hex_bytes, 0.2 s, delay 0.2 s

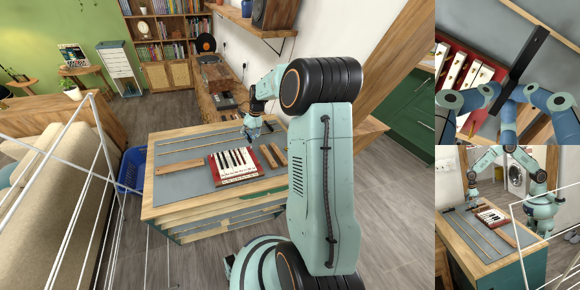R 176 565 563, 0 100 1, 97 0 26, 10, tips 0 -16 147, 9 7 146, -10 7 145. Base. Head -14 49. Camera 687, 0 75 66, 100 0 0

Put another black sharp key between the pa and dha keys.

66A678827800800800FFF800800800800800800800800800800800800800800
